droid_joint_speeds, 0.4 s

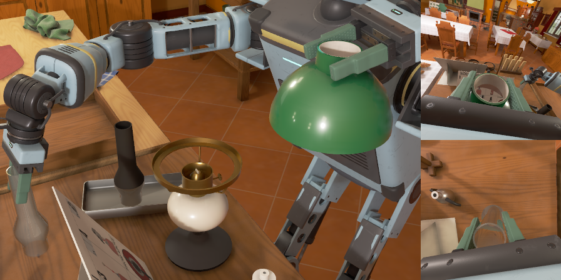R joints 115 24 -88 49 -101 77 -149, 729 -266 166, 30 -4 -95, -10 -100 1, 44. L joints 144 70 -65 131 -102 69 -129, 446 241 546, 90 -33 -26, -35 -94 0, 57. Torso joints 423. Base. Camera 960 622 825, -54 -64 -54, -77 64 0

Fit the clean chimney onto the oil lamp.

[0.03, 0.00, 0.01, 0.00, 0.01, 0.04, -0.01, 0.69, 0.00, 0.00, 0.00, 0.00, 0.00, 0.00, 0.00, 0.53, 0.000, 0.000, 0.000, 0.000]
